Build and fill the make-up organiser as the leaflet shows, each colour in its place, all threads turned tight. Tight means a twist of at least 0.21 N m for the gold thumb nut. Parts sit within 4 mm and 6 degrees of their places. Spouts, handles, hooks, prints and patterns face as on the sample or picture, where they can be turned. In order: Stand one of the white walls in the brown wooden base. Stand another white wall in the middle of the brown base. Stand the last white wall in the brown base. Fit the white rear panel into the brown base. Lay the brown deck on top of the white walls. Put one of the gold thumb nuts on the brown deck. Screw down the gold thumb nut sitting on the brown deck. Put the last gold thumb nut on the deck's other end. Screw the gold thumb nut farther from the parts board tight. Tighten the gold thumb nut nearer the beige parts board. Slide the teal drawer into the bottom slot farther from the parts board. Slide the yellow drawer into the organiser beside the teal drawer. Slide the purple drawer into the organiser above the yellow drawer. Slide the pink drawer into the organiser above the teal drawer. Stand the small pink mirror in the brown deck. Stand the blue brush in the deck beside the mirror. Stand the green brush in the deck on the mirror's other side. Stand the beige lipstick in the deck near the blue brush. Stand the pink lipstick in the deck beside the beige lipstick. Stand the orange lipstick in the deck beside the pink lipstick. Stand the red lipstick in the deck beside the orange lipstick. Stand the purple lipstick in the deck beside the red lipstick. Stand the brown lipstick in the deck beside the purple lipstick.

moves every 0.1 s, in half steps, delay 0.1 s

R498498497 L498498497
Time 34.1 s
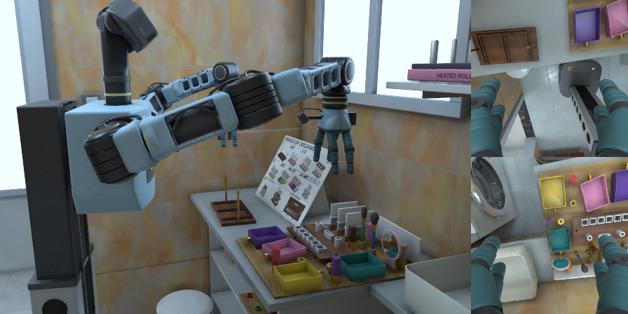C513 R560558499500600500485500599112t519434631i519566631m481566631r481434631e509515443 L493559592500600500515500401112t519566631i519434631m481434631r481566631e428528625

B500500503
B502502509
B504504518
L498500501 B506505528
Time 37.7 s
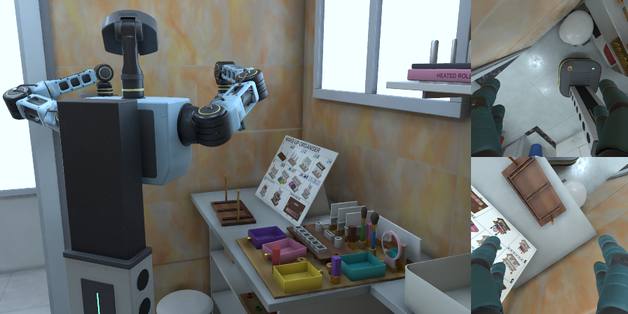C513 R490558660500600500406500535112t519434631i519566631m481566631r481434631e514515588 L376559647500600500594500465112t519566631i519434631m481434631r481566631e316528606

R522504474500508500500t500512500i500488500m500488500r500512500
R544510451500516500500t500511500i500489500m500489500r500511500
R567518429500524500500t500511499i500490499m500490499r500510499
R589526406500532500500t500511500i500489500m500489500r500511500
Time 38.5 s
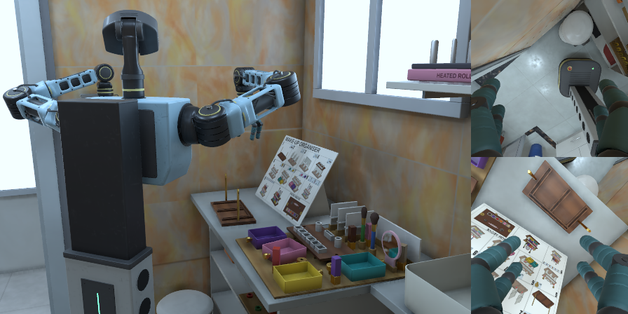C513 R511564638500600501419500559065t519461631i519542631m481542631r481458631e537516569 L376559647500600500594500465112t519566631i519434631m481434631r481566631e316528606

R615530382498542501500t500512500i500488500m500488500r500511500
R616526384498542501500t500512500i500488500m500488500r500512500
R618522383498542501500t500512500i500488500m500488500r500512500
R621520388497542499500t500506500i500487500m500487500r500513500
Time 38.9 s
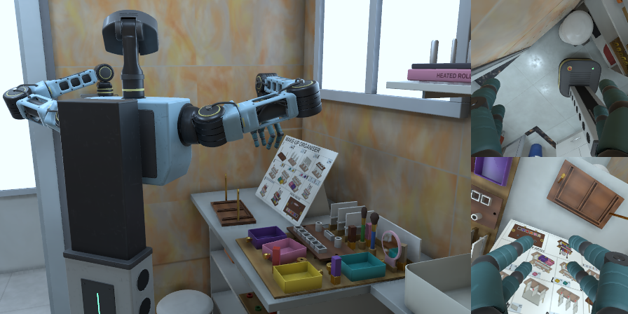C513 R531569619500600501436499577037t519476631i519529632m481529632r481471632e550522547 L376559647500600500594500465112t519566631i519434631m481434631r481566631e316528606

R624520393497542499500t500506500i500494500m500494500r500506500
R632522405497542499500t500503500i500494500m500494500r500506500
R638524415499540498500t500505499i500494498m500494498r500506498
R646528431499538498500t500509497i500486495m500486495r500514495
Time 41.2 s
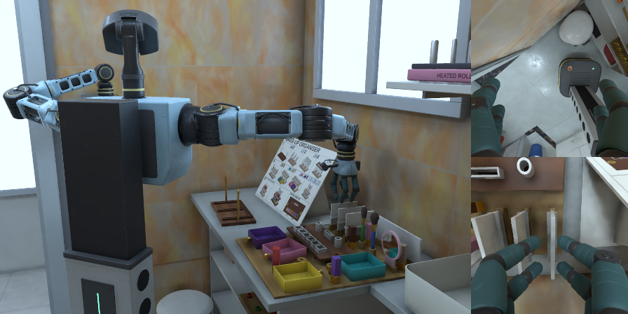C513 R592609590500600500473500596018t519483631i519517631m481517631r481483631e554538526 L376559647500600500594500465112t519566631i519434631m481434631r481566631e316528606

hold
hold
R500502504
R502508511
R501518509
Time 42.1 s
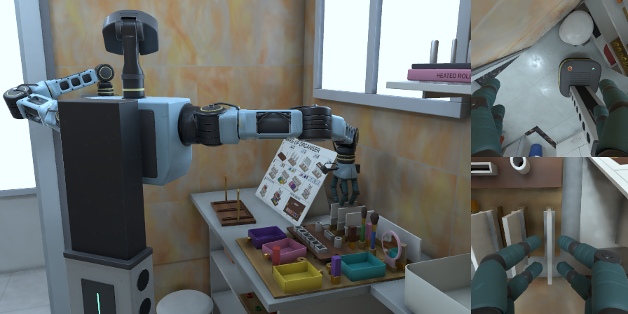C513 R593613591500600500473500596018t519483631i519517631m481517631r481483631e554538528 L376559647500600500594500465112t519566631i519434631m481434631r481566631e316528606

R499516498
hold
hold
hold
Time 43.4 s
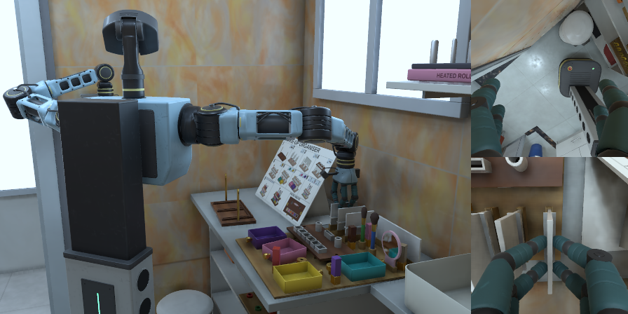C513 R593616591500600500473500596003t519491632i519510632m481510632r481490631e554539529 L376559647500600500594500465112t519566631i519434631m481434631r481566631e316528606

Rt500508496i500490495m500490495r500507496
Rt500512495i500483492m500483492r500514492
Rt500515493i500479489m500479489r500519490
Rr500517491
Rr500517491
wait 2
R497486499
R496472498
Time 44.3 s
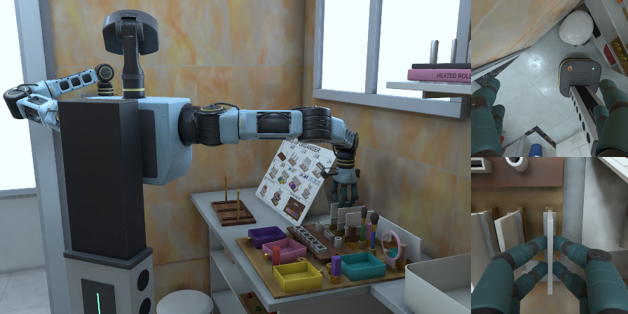C513 R593617591500600500473500596000t519493631i519509631m481509631r481492631e554539529 L376559647500600500594500465112t519566631i519434631m481434631r481566631e316528606

R496456498502498499500
R490444495500492500500
R471436488500476500500
R448432481500458500500
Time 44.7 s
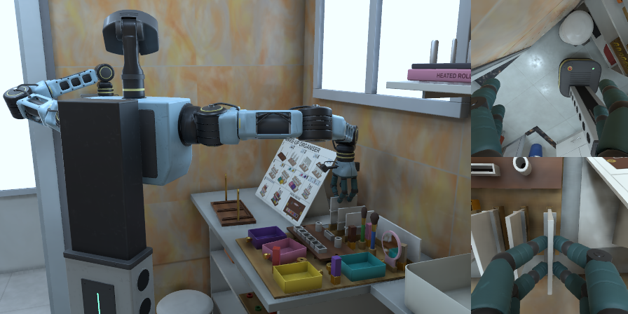C513 R592609591500600500470500596000t519493631i519509631m481509631r481492631e554538527 L376559647500600500594500465112t519566631i519434631m481434631r481566631e316528606

R420426470500438500500
R398418465500422500500
R381416469498414501500
R373420486498410501500
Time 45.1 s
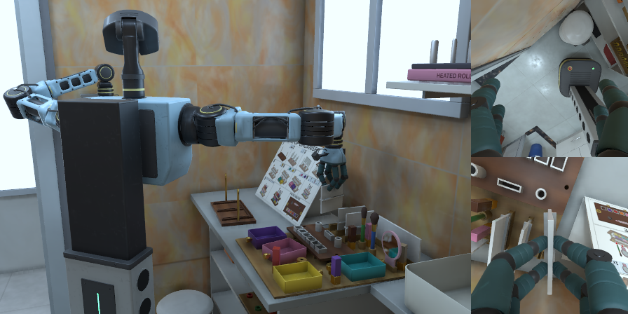C513 R579597587501600501438500579000t519493631i519509631m481509631r481492631e552538516 L376559647500600500594500465112t519566631i519434631m481434631r481566631e316528606

R370430516498410501500
R371442546498410501500
R376456576498410501500
R382468594498408501500e513456599
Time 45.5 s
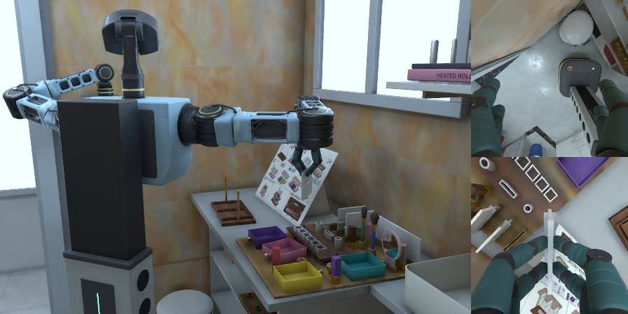C513 R557585590501600501407501537000t519493631i519509631m481509631r481492631e552538513 L376559647500600500594500465112t519566631i519434631m481434631r481566631e316527606

R385482606499408503500e507448616
R387492609499408503500
R388502611499410503500
R388508611499410503500
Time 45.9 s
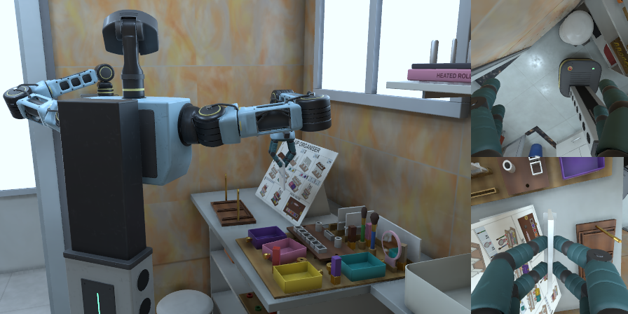C513 R539582608500600500401500485000t519493631i519509631m481509631r481492631e553530531 L376559647500600500594500465112t519566631i519434631m481434631r481566631e316527606

R388514611501408502500
R387518609501408502500
R387522609501408502500e441492632
R387526609501410502500e429498630
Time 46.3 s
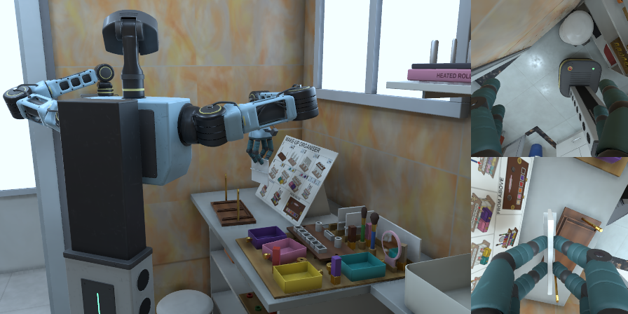C513 R521584628500600499422499437000t519493631i519509631m481509631r481492631e549526554 L376559647500600500594500465112t519566631i519434631m481434631r481566631e316528606

R389534608501408502500e419508622
R392544606503408501500
R398560600503410501500
R406574590503412501500
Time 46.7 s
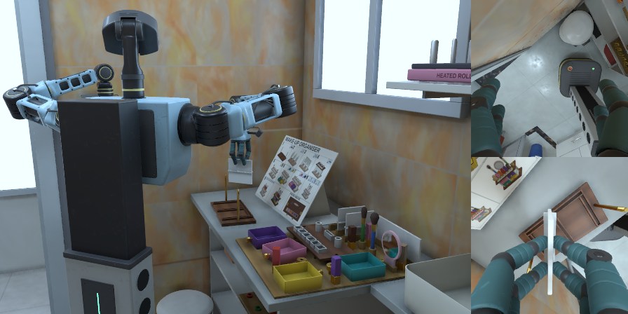C513 R502590646501600498465498406000t519493631i519509631m481509631r481492631e536527575 L376559647500600500594500465112t519566631i519434631m481434631r481566631e316528606

R426586570503418501500
R447590550503428501500
R469576526503446501500
R486558511503464501500
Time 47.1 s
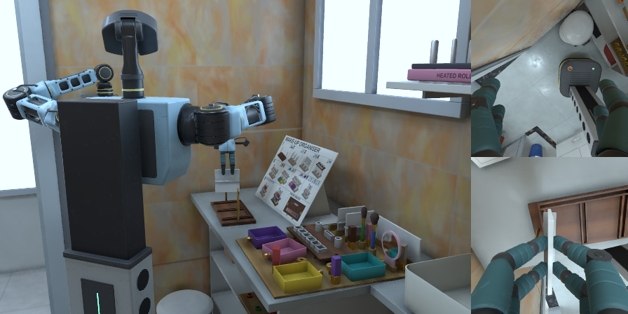C513 R491605659501600498511498401000t519493631i519509631m481509631r481492631e521535589 L376559647500600500594500465112t519566631i519434631m481434631r481566631e316528606

R495534503503480501500
R499516498
hold
Rt500513494r500518490
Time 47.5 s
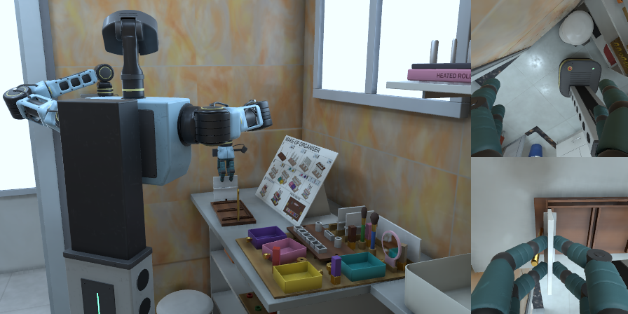C513 R489610660501600499523499403000t519493631i519509631m481509631r481492631e518539591 L376559647500600500594500465112t519566631i519434631m481434631r481566631e316528606

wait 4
R502498496
hold
hold
hold
R502502496500498500500
R502506496498496501500
R502510496
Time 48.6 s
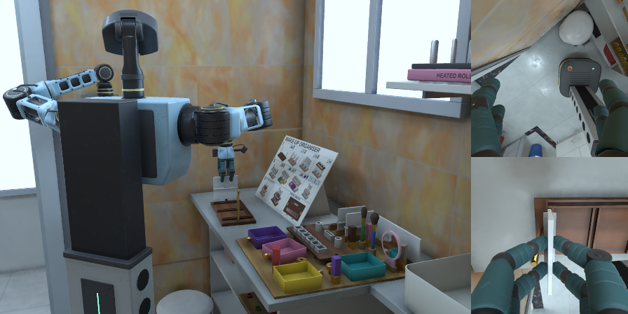C513 R490611659501600499523499403000t519493631i519509631m481509631r481492630e518539591 L376559647500600500594500465112t519566631i519434631m481434631r481566631e316528606

R502510496
R501510494
R501510494
R501510497
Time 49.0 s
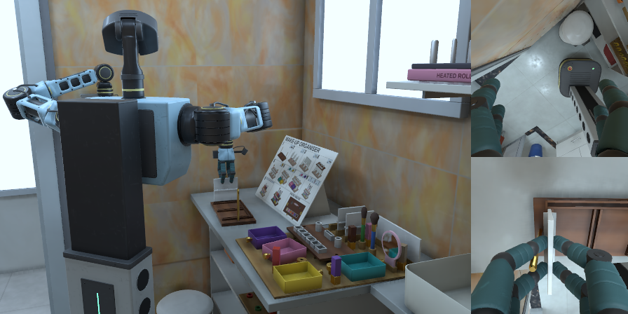C513 R490612659501600498525498403000t519493631i519509631m481509631r481492630e518540591 L376559647500600500594500465112t519566631i519434631m481434631r481566631e316528606

R501510497
R501510497
R501508497
R501506497
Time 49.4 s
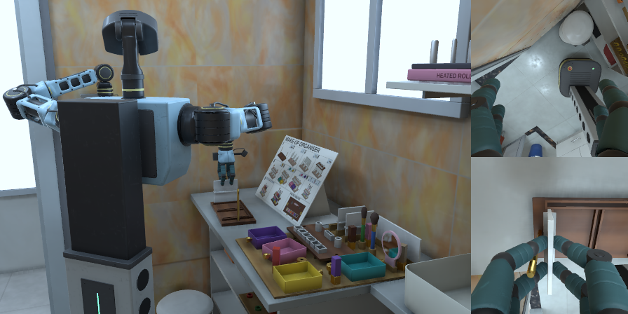C513 R490615659501600498525498403000t519493631i519509631m481509631r481492630e518541591 L376559647500600500594500465112t519566631i519434631m481434631r481566631e316528606

hold
R502502496
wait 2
Rt500506498i500489496m500490496r500509496
Rt500499500i500501500m500501500r500500501
Rt500498500i500502500m500502500r500498500
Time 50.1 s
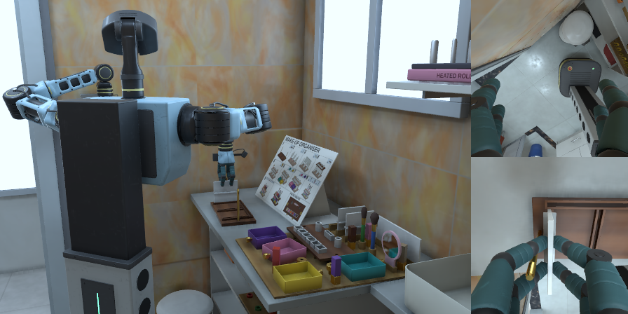C513 R490615659501600498525498403001t519492631i519510631m481509631r481492631e517542591 L376559647500600500594500465112t519566631i519434631m481434631r481566631e316528606

Rt500496500i500504500m500504500r500496500
Rt500494499i500505499m500505499r500494499
hold
Rt500497500i500501500m500502500r500498500
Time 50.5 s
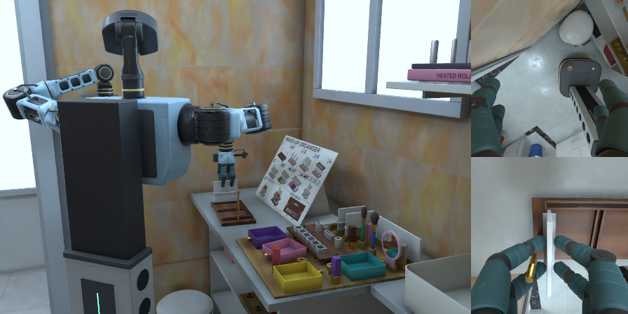C513 R490616659501600498525498403011t519487631i519514631m481513631r481487631e517542591 L376559647500600500594500465112t519566631i519434631m481434631r481566631e316528606

R501498497
hold
hold
R501492497
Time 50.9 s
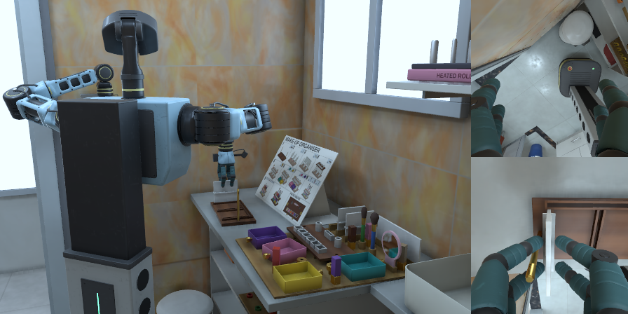C513 R490616659501600498525498403013t519485631i519514631m481515631r481486631e517542591 L376559647500600500594500465112t519566631i519434631m481434631r481566631e316528606

R501478497
R502462496
R504448495
R514448484
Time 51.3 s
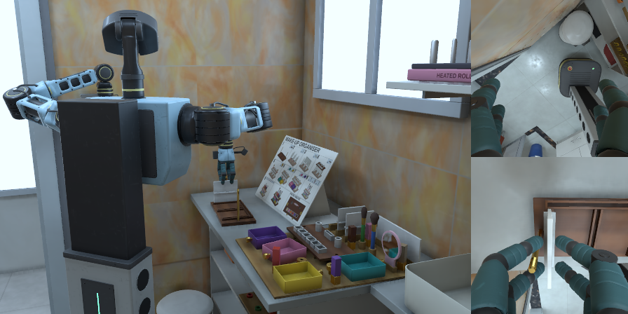C513 R490612659501600499525498403013t519485631i519514631m481515631r481486631e518541591 L376559647500600500594500465112t519566631i519434631m481434631r481566631e316528606

R531456466
R558470442
R585478418
R606484398
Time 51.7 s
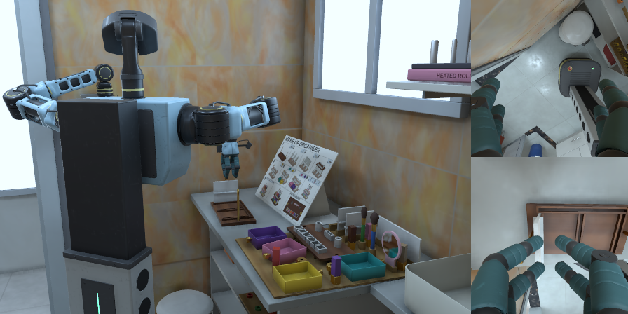C513 R496605653501600499525499403013t519485631i519514631m481515631r481486631e525536586 L376559647500600500594500465112t519566631i519434631m481434631r481566631e316528606

R617488386e600482392
R620492384498498501500e590488381
R622494383e577490375
R622494383498498501500
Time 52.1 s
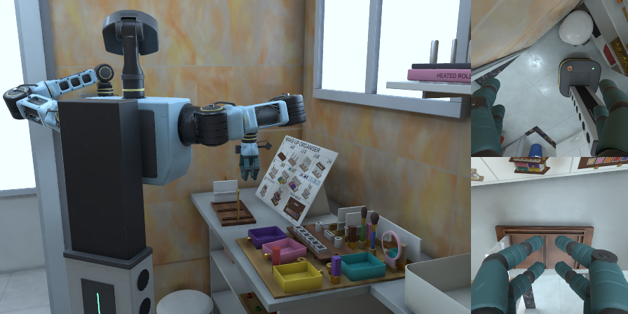C513 R515603635500600500525500403013t519485631i519514631m481515631r481486631e542533568 L376559647500600500594500465112t519566631i519434631m481434631r481566631e316528606

R623494384
R626496385500498500500
R627498387
R629500390
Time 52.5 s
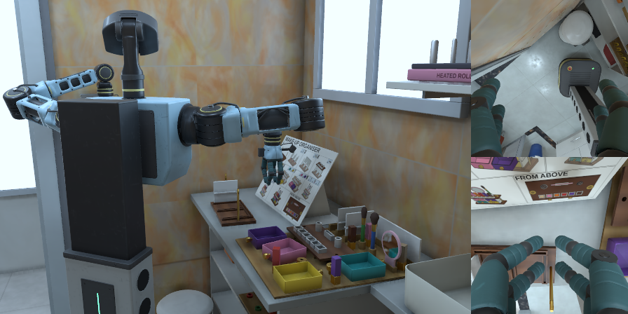C513 R536602616500600500526500403013t519485631i519514631m481515631r481486631e552533545 L376559647500600500594500465112t519566631i519434631m481434631r481566631e316528606

R632502395
R634506398497498499500
R639510402
R642512406
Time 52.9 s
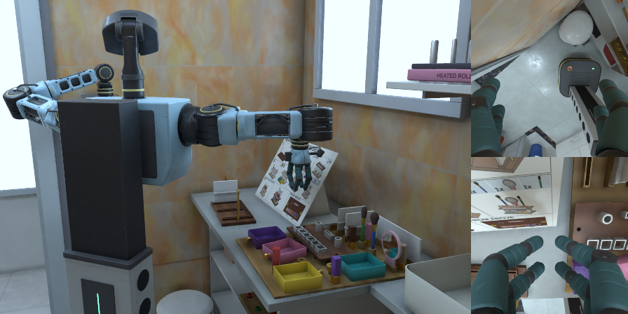C513 R558602598499600500527500404013t519485631i519514631m481515631r481486631e554537524 L376559647500600500594500465112t519566631i519434631m481434631r481566631e316528606

R643514407499500498500
R644516409
R645518411
R638520415
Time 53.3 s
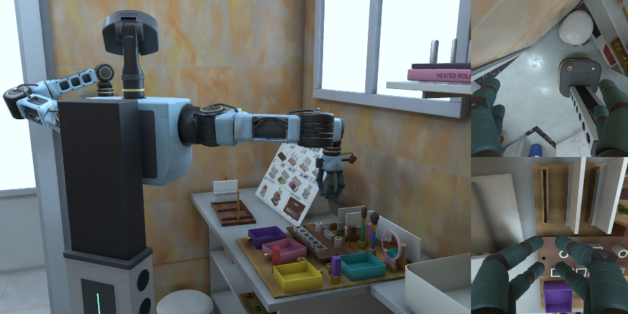C513 R582605583499600500527500404013t519485631i519514631m481515631r481486631e552539514 L376559647500600500594500465112t519566631i519434631m481434631r481566631e316528606

R626520423
R602520438
R574518456
R544514472
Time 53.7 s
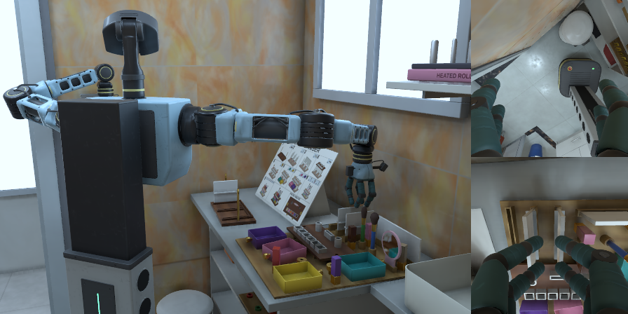C513 R602608571499600500527500404013t519485631i519514631m481515631r481486631e552540515 L377559647500600500594500465112t519566631i519434631m481434631r481566631e316528606

R522506486
hold
hold
hold
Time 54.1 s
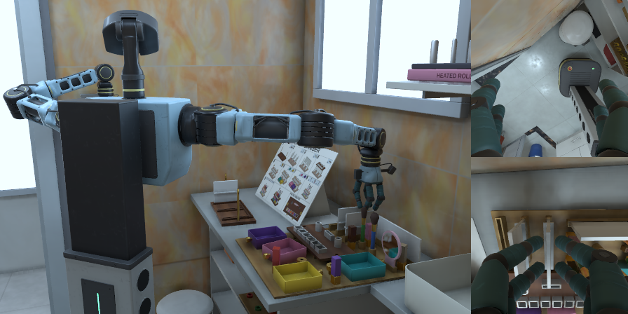C513 R606610569500600500527500404013t519485631i519514631m481515631r481486631e552540516 L376559647500600500594500465112t519566631i519434631m481434631r481566631e316528606

hold
hold
hold
R496500500
hold
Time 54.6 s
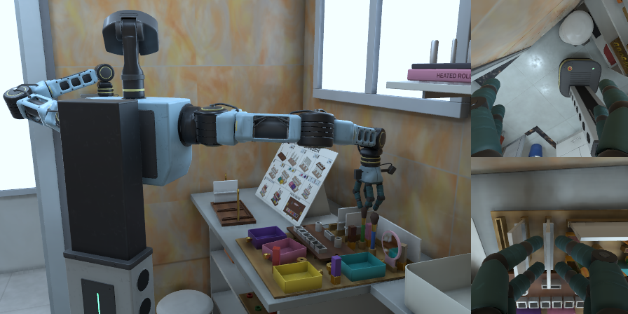C513 R606610569500600500527500404013t519485631i519514631m481515631r481486631e552540516 L376559647500600500594500465112t519566631i519434631m481434631r481566631e316528606

hold
hold
R493510497t500498500i500503500m500502500r500497500
R493520497502500499500
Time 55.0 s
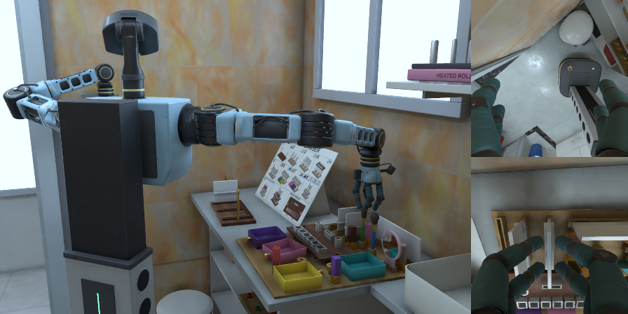C513 R606610569500600500527500404013t519485631i519514631m481515631r481486631e552540516 L376559647500600500594500465112t519566631i519434631m481434631r481566631e316528606

R493528497t500498500m500502500
R496528498
R496524498
R497518499
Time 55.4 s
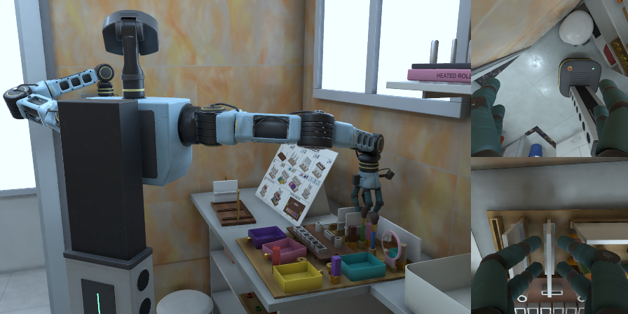C513 R605615569500600500527500404018t519483631i519517631m481517631r481483631e552541516 L376559647500600500594500465112t519566631i519434631m481434631r481566631e316528606

hold
hold
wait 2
Rt500505500i500494500m500495500r500504500
hold
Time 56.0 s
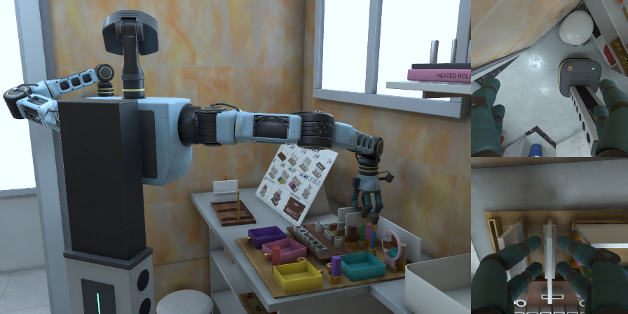C513 R605617569500600500527500404018t519483631i519517631m481517631r481483631e552541517 L376559647500600500594500465112t519566631i519434631m481434631r481566631e316528606

Rt500505500i500494500m500495500r500504500
Rt500505500i500494500m500495500r500504500
Rt500505500i500494500m500495500r500504500
Rt500505500i500494500m500495500r500504500
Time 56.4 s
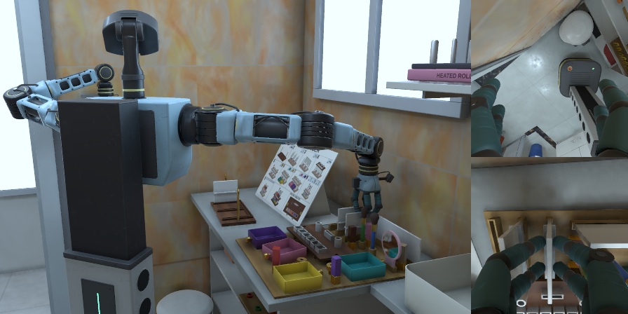C513 R605617569500600500527500404006t519489631i519511631m481511631r481487631e552541517 L376559647500600500594500465112t519566631i519434631m481434631r481566631e316528606

Rt500500499i500499499r500504500
Rt500503499i500496498m500498499r500501500
Rt500508497i500489495m500491496r500508497
Rt500513495i500482492m500484492r500515493
Rt500515493i500478489m500480489r500519490
Rt500514493
Rm500481490r500517491
hold
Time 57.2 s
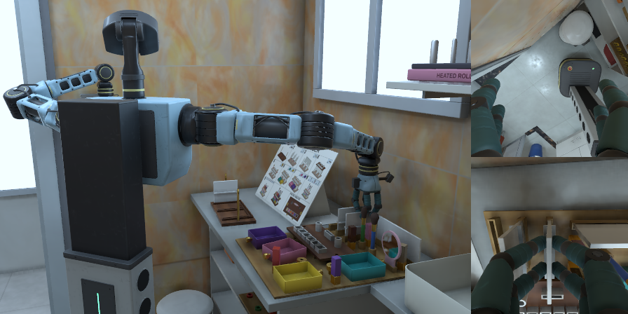C513 R605617569500600500527500404000t519492631i519508632m481508631r481491631e552541517 L377559647500600500594500465112t519566631i519434631m481434631r481566631e316528606

hold
R499484498
R497466499
R494438499
R488414500
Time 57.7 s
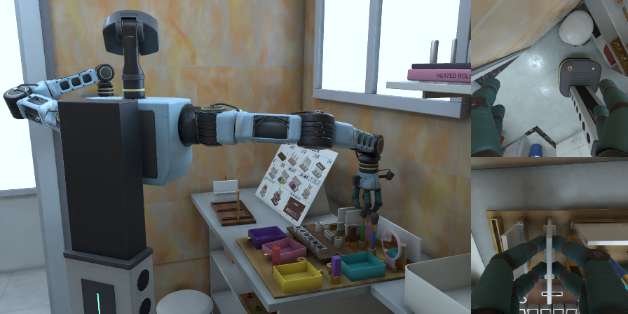C513 R605614569500600500527500404000t519492631i519508632m481508631r481491631e552541516 L377559647500600500594500465112t519566631i519434631m481434631r481566631e316528606

R471392507
R445382518
R413390531
R387406543
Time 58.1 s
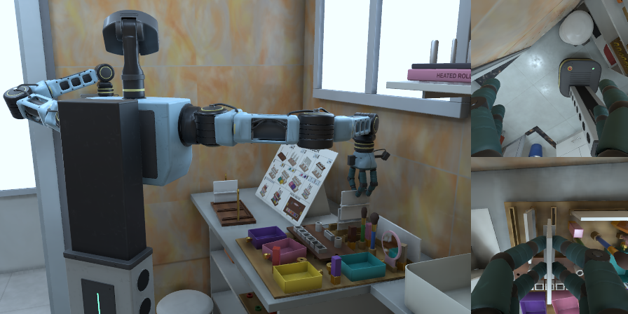C513 R600596571501600501527500404000t519492631i519508632m481508631r481491631e551539512 L377559647500600500594500465112t519566631i519434631m481434631r481566631e316528606

R368434557
R360460570
R357488581499502503500
R358506585
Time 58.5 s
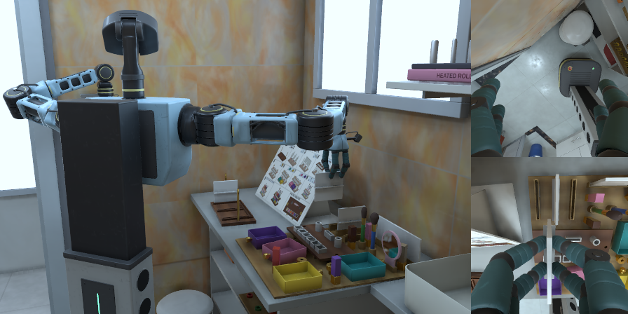C513 R579585581502600500527500404000t519492631i519508632m481508631r481491631e551539509 L376559647500600500594500465112t519566631i519434631m481434631r481566631e316528606

R360518589
R361526590e515488576 Le500502500
R362530592
R362532592501502502500
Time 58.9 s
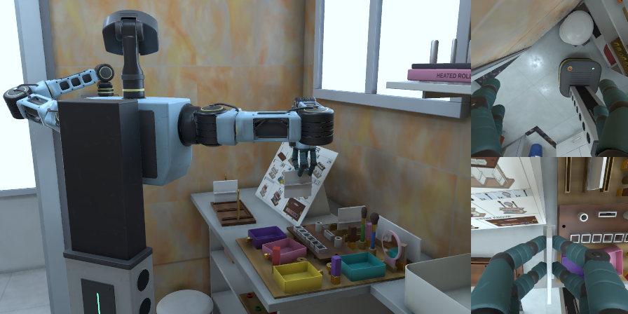C513 R556588597501600500526500403000t519492631i519508632m481508631r481491631e553538518 L376559647500600500594500465112t519566631i519434631m481434631r481566631e316528606

R362532592
R362534592
R363534594e481492628
R365538593502502503500
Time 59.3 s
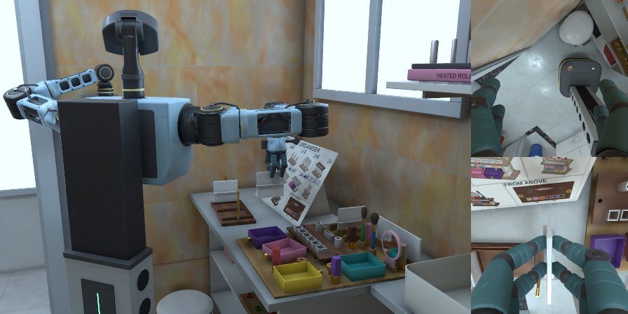C513 R533594613501600500525499403000t519492631i519508632m481508631r481491631e554536536 L376559647500600500594500465112t519566631i519434631m481434631r481566631e316528606

R365540593
R367546589
R379552579
R398556567503502501500
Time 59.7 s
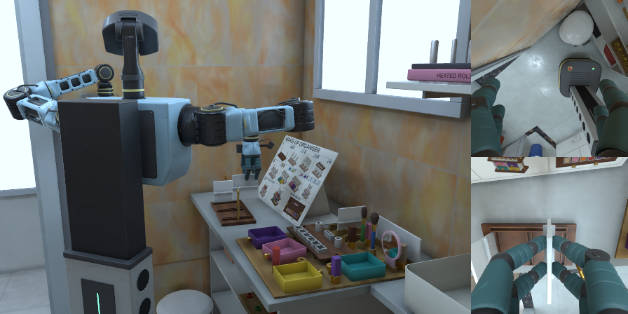C513 R511601629501600500524499403000t519492631i519508632m481508631r481491631e547536559 L376559647500600500594500465112t519566631i519434631m481434631r481566631e316528606

R429554545
R457544525
R480528510
R492514503
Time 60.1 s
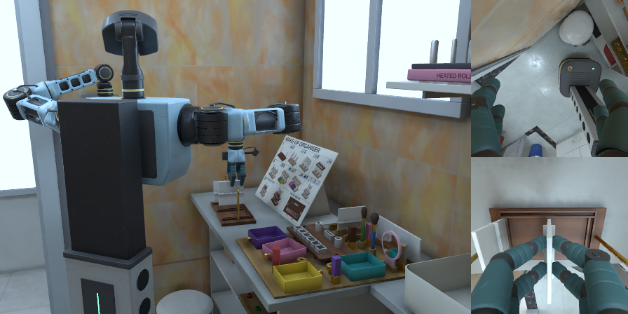C513 R500609637501600500523500403000t519492631i519508632m481508631r481491631e540540572 L376559647500600500594500465112t519566631i519434631m481434631r481566631e316528606

hold
hold
hold
hold
hold
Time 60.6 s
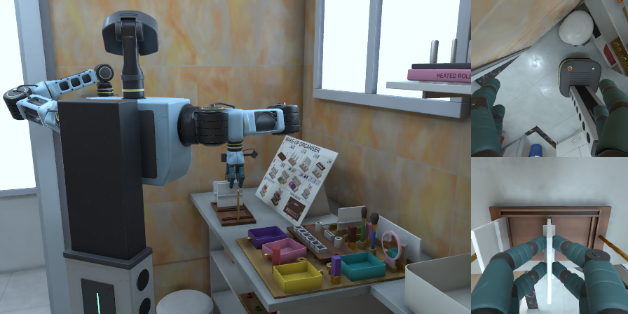C513 R499611637501600501523501403000t519492631i519508632m481508631r481491631e539541573 L376559647500600500594500465112t519566631i519434631m481434631r481566631e316528606

R502498496
hold
R502498496
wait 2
R501500497498500501500
R502500496496498500500
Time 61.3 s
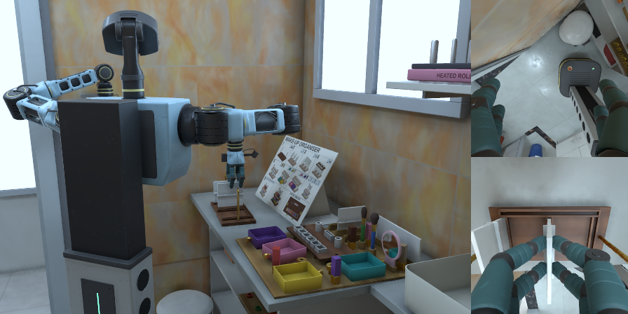C513 R499611637501600501523501403000t519492631i519508632m481508631r481491631e539541573 L376559647500600500594500465112t519566631i519434631m481434631r481566631e316528606

R501502494
R502504496
R501508497
R501510497
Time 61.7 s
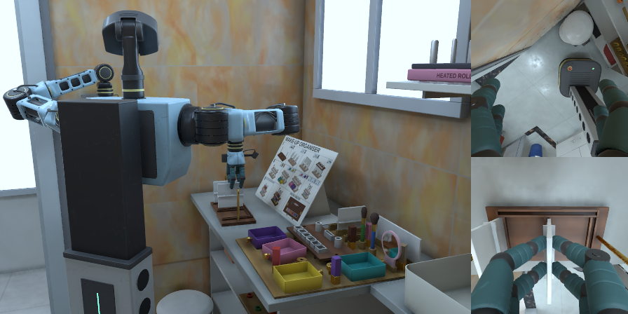C513 R500611637500600499524499403000t519492631i519508632m481508631r481491631e539541573 L376559647500600500594500465112t519566631i519434631m481434631r481566631e316528606

R501512497
R501512497
R501512497
R501512497
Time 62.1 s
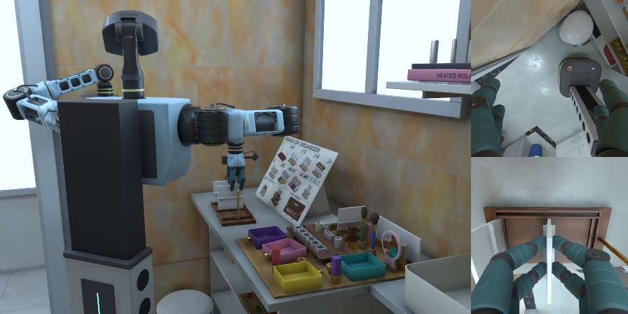C513 R500613637500600499524499403000t519492631i519508632m481508631r481491631e538542573 L376559647500600500594500465112t519566631i519434631m481434631r481566631e316528606

R501498497
hold
hold
hold
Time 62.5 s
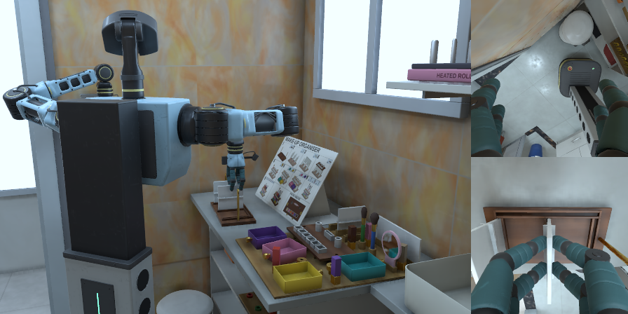C513 R500613637501600499524499403000t519492631i519508632m481508631r481491630e538542574 L376559647500600500594500465112t519566631i519434631m481434631r481566631e316528606

Rt500512494i500479489r500518490
hold
R500498496
R500496496
R500498496
